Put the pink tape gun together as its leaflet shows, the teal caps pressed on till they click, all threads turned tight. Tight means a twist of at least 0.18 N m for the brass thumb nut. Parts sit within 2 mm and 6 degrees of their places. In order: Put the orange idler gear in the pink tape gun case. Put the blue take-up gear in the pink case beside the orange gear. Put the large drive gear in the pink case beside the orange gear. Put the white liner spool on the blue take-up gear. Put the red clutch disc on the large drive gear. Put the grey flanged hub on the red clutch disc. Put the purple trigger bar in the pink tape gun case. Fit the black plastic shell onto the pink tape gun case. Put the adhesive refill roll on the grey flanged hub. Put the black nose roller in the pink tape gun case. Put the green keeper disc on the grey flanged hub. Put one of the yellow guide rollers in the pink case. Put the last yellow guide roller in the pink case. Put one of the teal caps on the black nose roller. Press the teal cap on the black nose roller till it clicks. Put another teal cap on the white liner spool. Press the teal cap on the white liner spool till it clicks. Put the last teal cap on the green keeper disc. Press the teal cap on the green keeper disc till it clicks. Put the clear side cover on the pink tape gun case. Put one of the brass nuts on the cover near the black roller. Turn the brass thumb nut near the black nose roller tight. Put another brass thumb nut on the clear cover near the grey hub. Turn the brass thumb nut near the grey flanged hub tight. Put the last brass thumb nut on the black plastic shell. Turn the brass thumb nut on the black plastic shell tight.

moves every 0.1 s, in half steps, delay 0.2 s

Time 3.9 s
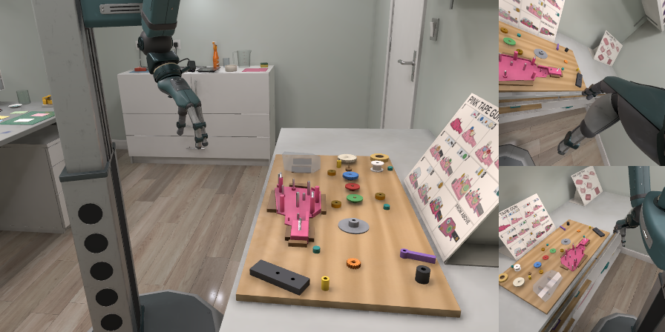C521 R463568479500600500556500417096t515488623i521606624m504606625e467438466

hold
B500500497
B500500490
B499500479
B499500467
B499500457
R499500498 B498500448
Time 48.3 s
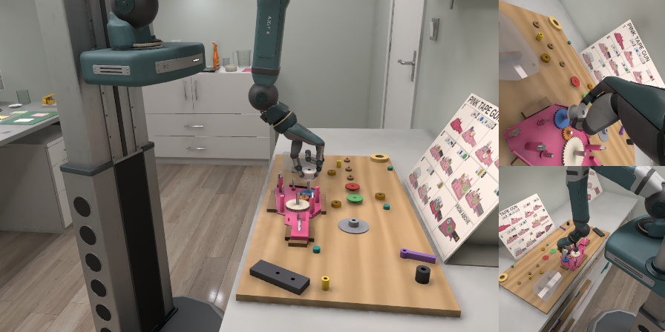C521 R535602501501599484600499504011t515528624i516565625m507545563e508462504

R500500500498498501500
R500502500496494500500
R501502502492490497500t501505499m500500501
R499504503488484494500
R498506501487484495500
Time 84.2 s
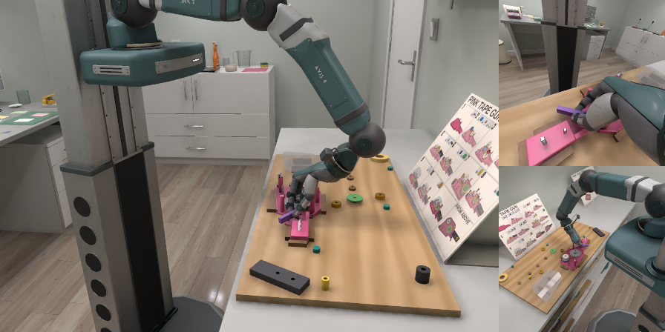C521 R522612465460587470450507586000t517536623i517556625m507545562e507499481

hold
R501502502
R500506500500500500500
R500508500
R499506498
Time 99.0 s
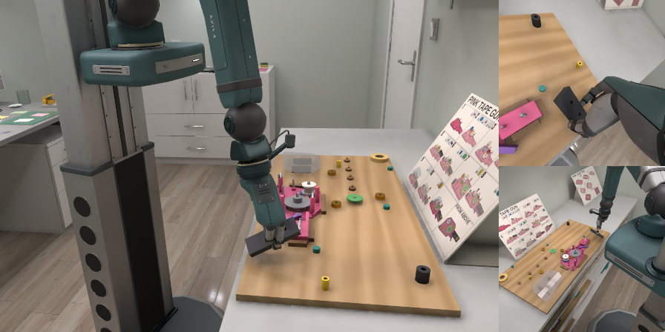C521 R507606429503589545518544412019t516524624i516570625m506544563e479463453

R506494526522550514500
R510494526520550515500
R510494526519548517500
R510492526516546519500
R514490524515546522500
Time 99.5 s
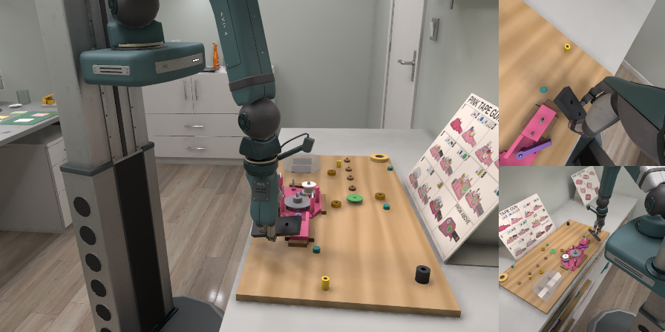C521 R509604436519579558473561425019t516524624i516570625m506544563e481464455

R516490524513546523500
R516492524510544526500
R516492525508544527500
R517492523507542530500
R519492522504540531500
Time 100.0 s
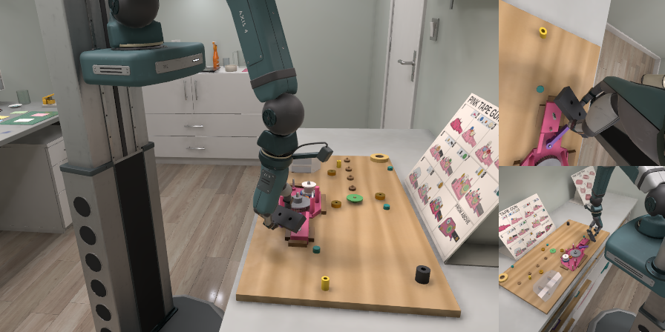C521 R513602443528577557435559453019t516524624i516570625m506544563e486465459

R521492521502540532500
R521494521498538534500
R523494520497536537500
R522496518496536537500
R523498516491534537500
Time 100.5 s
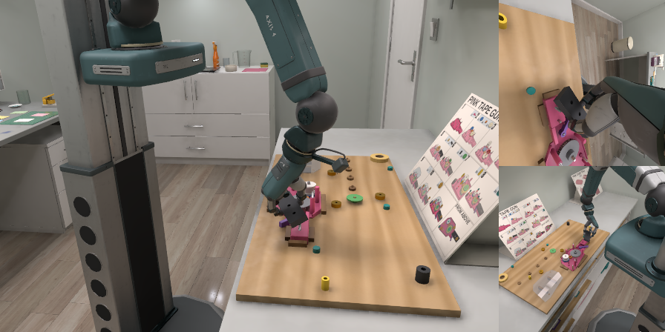C521 R518600449525583549408537484019t516524624i516570625m506544563e492471463

R521500517491532537500
R518510514490524531500
R513518509492518521500
R506514504496510511500
R500504500500502504500
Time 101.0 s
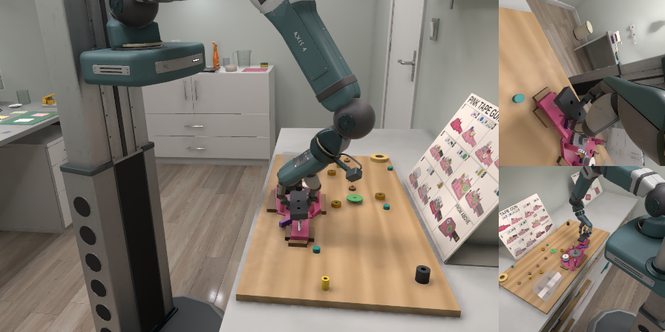C521 R523601453509592537401505511019t516524624i516570625m506544563e499483468

R497500499500500500500
hold
hold
R502504499501500502500
R503506496502500504500
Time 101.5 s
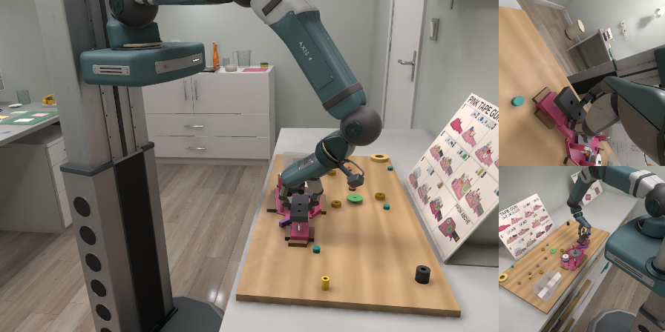C521 R524602454505593535401500516019t516524624i516570625m506544563e500487469

R503508496502500504500
R502508499
R500506500
R500504500
R500504500
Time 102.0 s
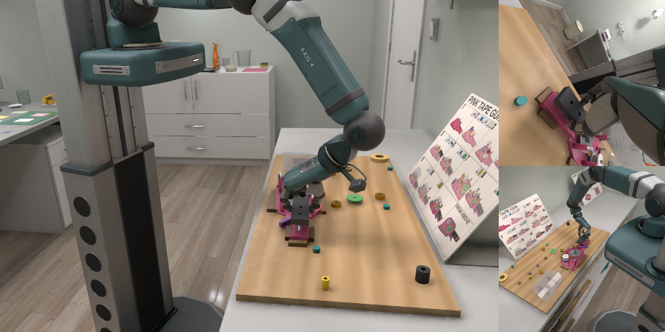C521 R525604453504593536401498516019t516524624i516570625m506544563e500491468

R499502503
R498502501
hold
R498500496
R500500496
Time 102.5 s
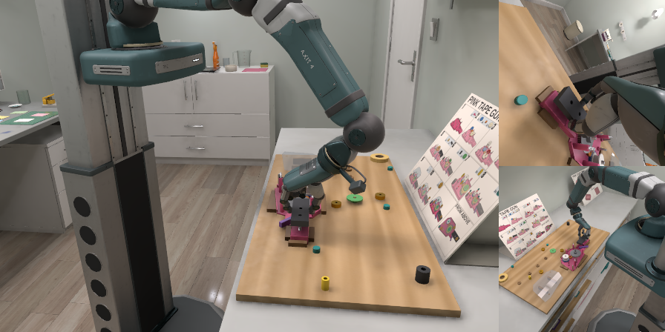C521 R524605454504593536401498516019t516524624i516570625m506544563e500491469

R501502497
R504502498t504523494m500501499
R503502501
hold
R501500502
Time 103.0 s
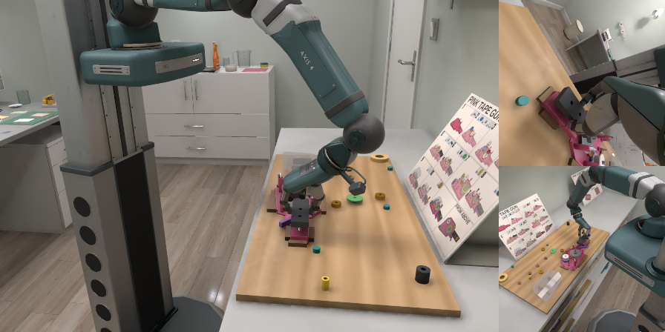C521 R525605453504593536401498516019t515524624i516570625m506544563e500492468

R498500501
R498506501
R499514498
R499518498
R500516500
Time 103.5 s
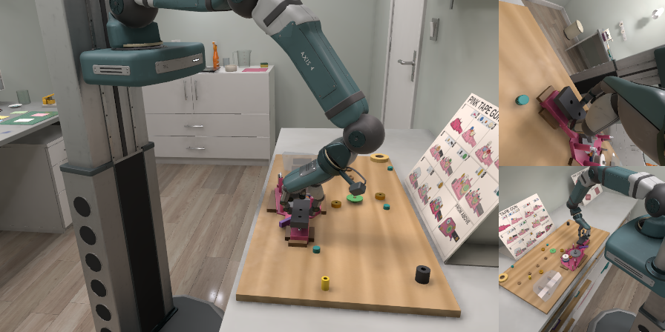C521 R524606454504593536401498516019t517523624i516570625m506545562e500492469

R500516500
R500516500
hold
hold
hold
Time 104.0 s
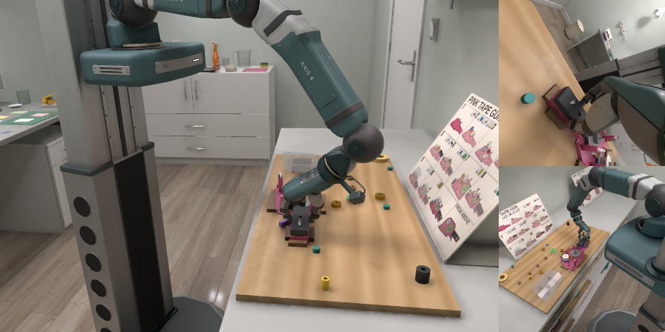C521 R524610454504593536401498516019t516523624i516570625m506545562e500497469

Rt502518495i501482495
R502498499t500506499i500494499
R502486499t500499500i500501500
R500472500t500497500i501503500
R500452500t500495500i501505500
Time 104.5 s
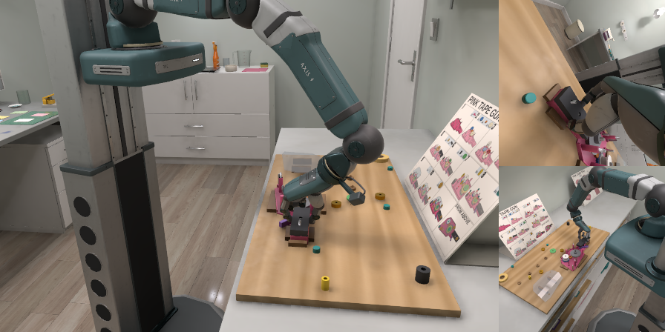C521 R525610454504593536401498516020t516523624i515571625m506545562e500497468

R502438504501496497500t500483500i501517500m500499505
R515432522505482487500t499485500i499514500m500498507
R529438542508468479500t499490500i499509500m500499508
R540462556509456472500m500500506
R543490562511450468500m500500505
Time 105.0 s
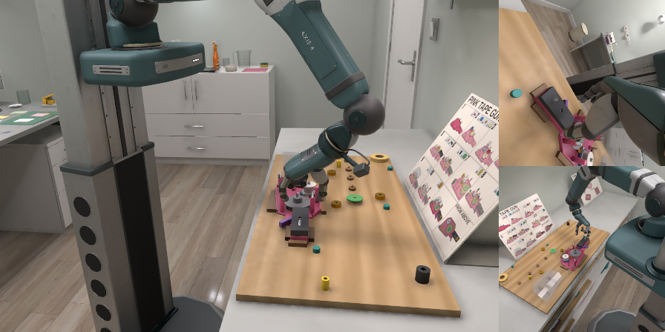C521 R527596456507592538400504507042t516508625i516587626m506543568e501483470

R544504561511448468500
R545508558510448469500
R546508560510446469500
R544508561510444469500
R544508561509444472500
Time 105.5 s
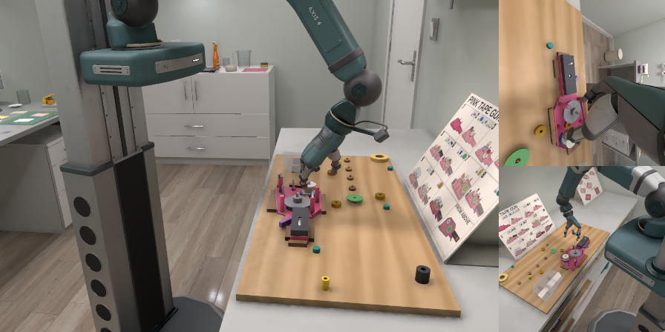C521 R539594474511585551412533465044t515507625i515587626m506543574e504471482

R547506562507444472500
R549506561507442472500
R550508563505442473500
R550508563505442473500
R549506565503440474500
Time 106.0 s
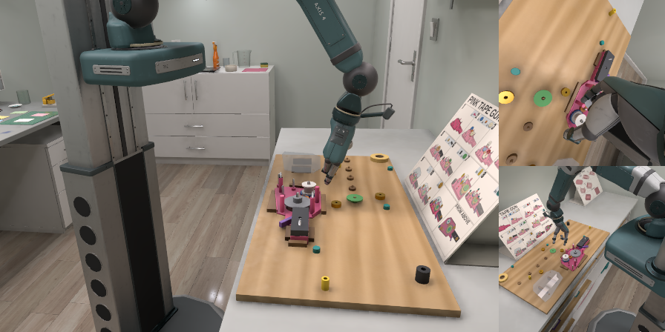C521 R551596491502579561453555431044t515507625i515587626m506543574e508468494

R549506565502440472500
R551506566501438473500
R552506568499438474500
R553506570499440474500
R552506573497440475500
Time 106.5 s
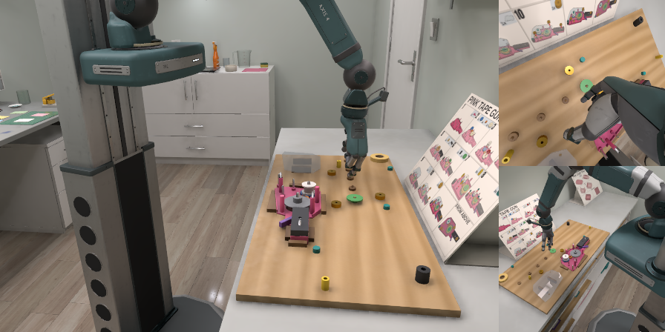C521 R564598509486579560510561422044t515507625i515587626m506543574e510468505

R550506573496438473500
R551504575493438472500
R552504577492438473500
R552504577492440473500
R550506578489440472500
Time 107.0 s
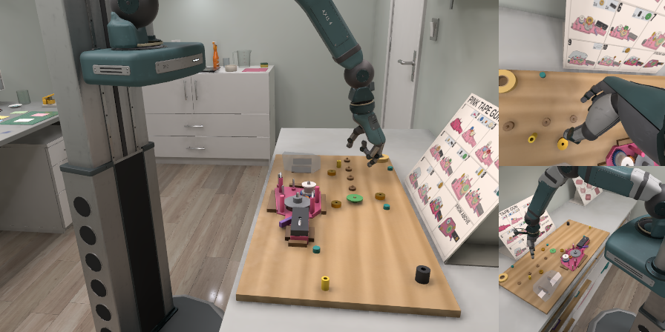C521 R577599528474586545564550441044t515507625i515587626m506543574e512472517

R551504580488440470500
R549506581486440471500
R549506581484442470500
R548506581484444470500
R548506581483446468500
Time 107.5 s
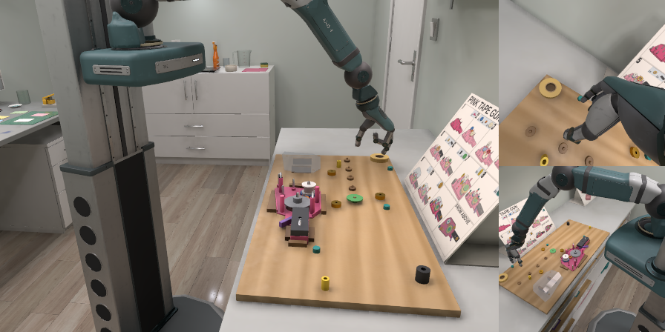C521 R591601548479596520595525483044t515507625i515587626m506543574e513480528

R543510577483448468500
R531524556486462476500
R517536532491480486500
R509528514497492493500
R502512504
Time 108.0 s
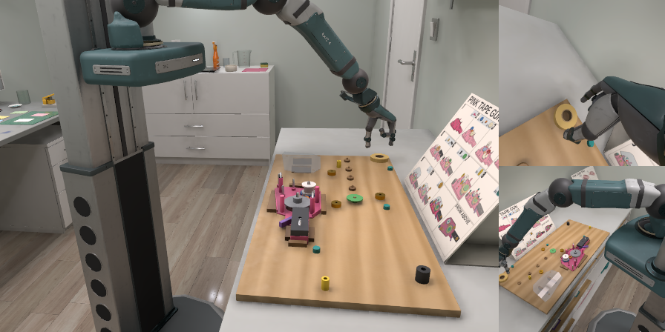C521 R602605565498600500597502524044t515507625i515587626m506543574e513492538

hold
hold
R502512499
R501524497
R498530496
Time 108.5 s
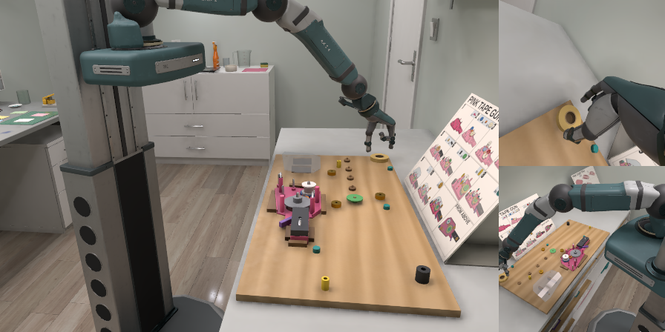C521 R603608566500600500597500526044t515507625i515587626m506543574e512496538

R499524498
R497522499
R500516500
R500512500
hold
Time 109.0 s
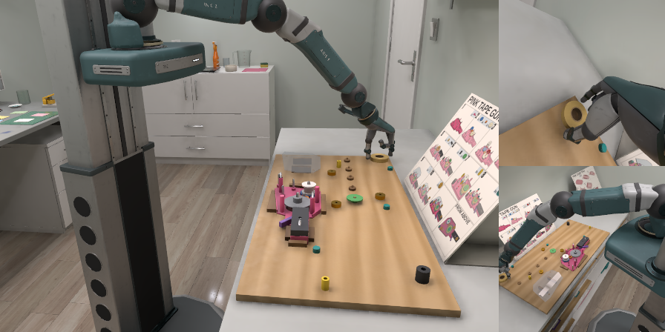C521 R602615566500600500597500526044t515507625i515587626m506543574e512503538

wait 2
Rt500503500i500496500
hold
Rt500503500
Rt500503500i500496500
Rt500503500i500496500
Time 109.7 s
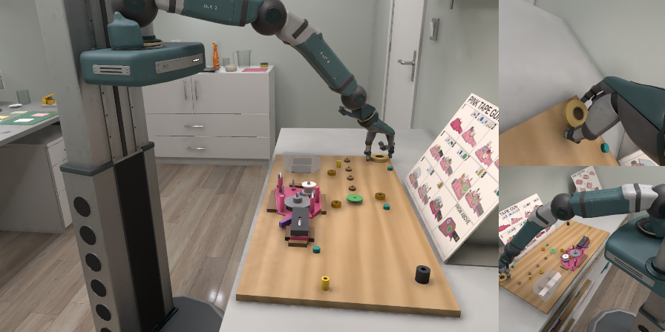C521 R603616566500600500597500526040t515508625i515584626m506543574e512505538

Rt500503500i500496500
Rt500499500i500499500
Rt501508499i501491499m500500499
Rt501517498i501482497m500500497
Rt501524496i502477495
R496490495500502500500i502478496m500500497
R487476486t501526495i502476495m500500497
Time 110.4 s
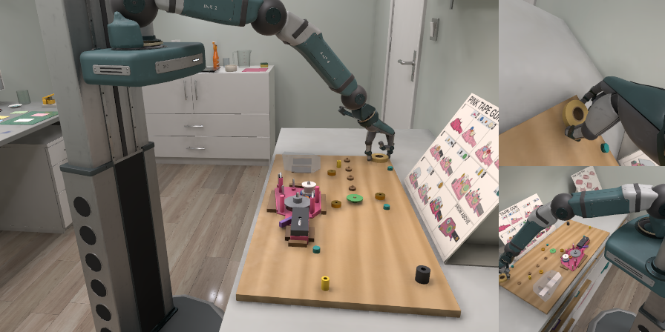C521 R602616566500600500597500526035t515512624i515579625m506543572e512505538

R471468467500504500500t502525496m500500497
R447476443500508500500m500500497
R429482425500510500500m500500497
R424486419499510503500
R426486418499512503500m500500497
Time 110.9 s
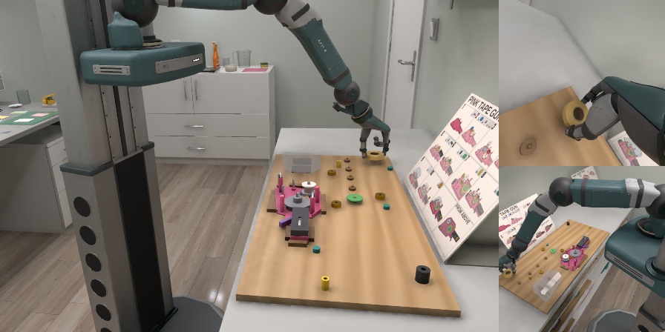C521 R594611557501600500598499521034t515512624i514579625m506543568e513491536

R426486418501514502500
R425488416500514500500
R425488416498514501500t501525495i504476495m500501498
R425488416499514503500
R425486416499516503500
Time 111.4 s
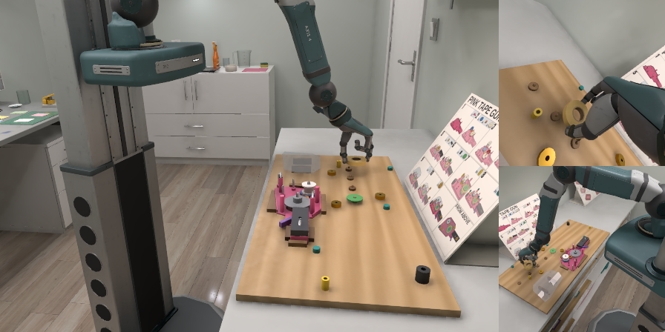C521 R574607536501600501600499510034t515512624i514579625m506544564e512474526

R425488416500516500500
R425488416500518500500
R425488416499520503500
R426486414499520503500
R426486414500522500500
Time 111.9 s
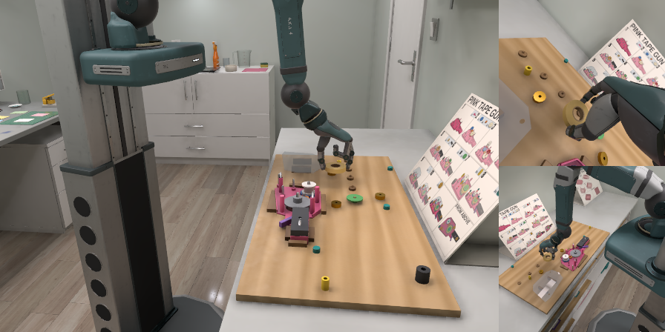C521 R554603514501600500600499494034t514513624i516579625m506545563e510465514

R424488414500524500500
R425488416498524501500
R424490414498524501500
R434502427498522501500t503525496m500501500
R453520447501516502500
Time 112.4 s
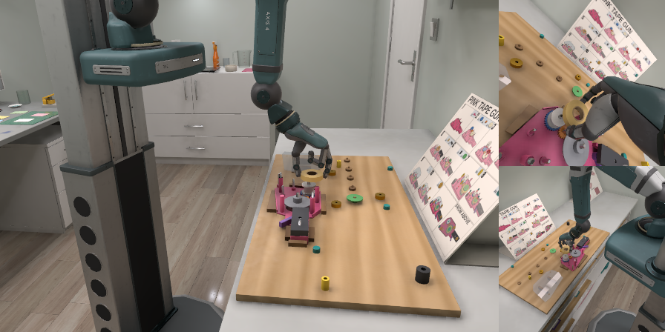C521 R535600493500600500597500474034t514513624i516579625m506545563e506459498

R474526468501510502500
hold
hold
hold
R499500498
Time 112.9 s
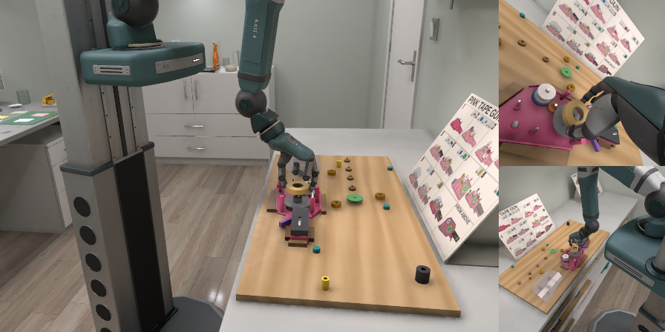C521 R526603483500600500593500464035t515513624i516579625m506545563e504463488

R499500498500500500500
hold
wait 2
R502502499t504525496i501476495
R501506497
R501508497
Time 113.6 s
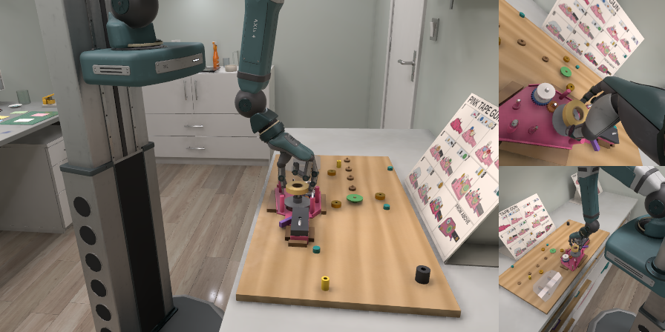C521 R526603483500600500593500464035t515513624i516579625m506545563e504462488

R500510500
R500516500
R500522500
R500528500t500525495
R500528500
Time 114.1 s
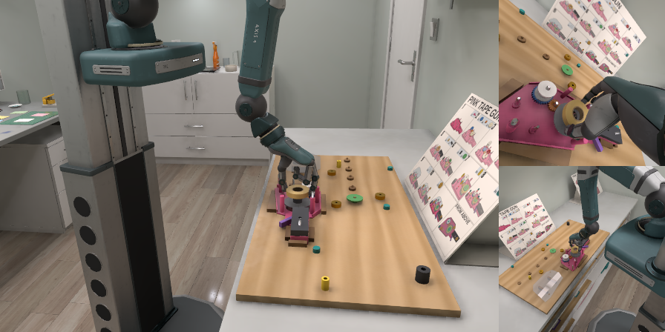C521 R526607483500600500593500464035t517512624i514579625m506545563e505465487

R500518500
R500506500
hold
hold
Rt500519497i502481497
Rt500506500i501494500
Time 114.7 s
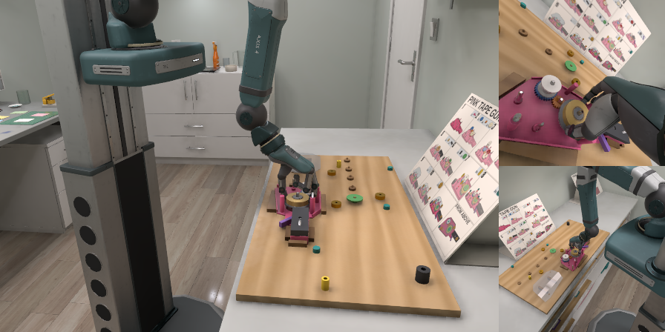C521 R526611483500600500593500464035t516513624i514579625m506545563e506471487

Rt500499500i500501500
Rt500497500i500503500
Rt501496500i500505500
hold
Rt500498500i500502500m500500501
Rt499500500m500499505
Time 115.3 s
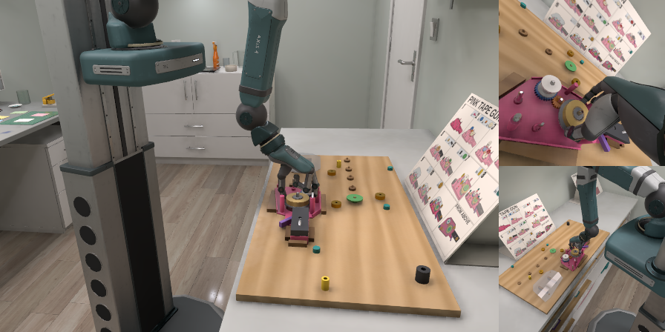C521 R526611483500600500593500464040t516509624i514582625m506545563e506471487

R500498500t499501500i501500500m500498507
R500486500m500498508
R501476497m500500506
R511472481500504500500t500501500m500500504
R523474460500508500500m500500503
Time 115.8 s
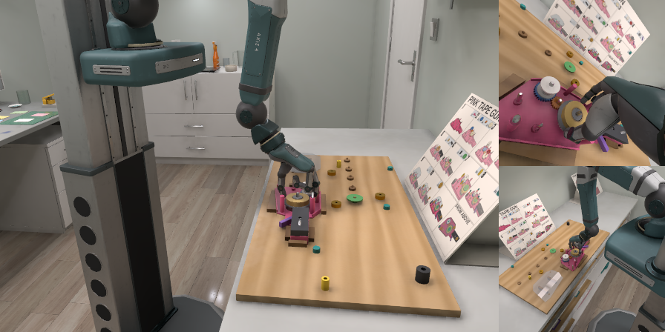C521 R526609483500600500593500464040t515508624i515584625m506543571e506469487

R541484436500510500500
R552496418500512500500
R556500409500514500500
R556500404500514500500
R556500404500512500500
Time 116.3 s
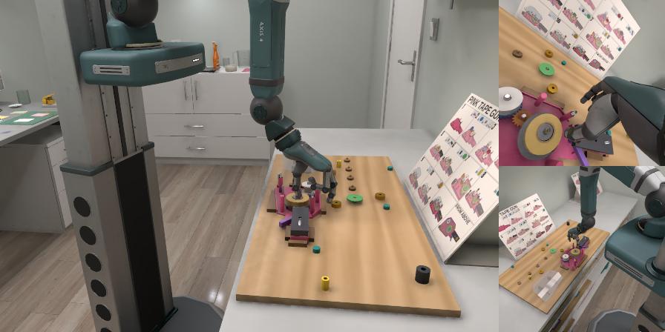C521 R536605468500600500590500456040t515509624i515584625m506543574e502465482

R556500407499510498500
R556498407499510498500
R556498407500510500500
R556498407500508500500
R556500407499508498500
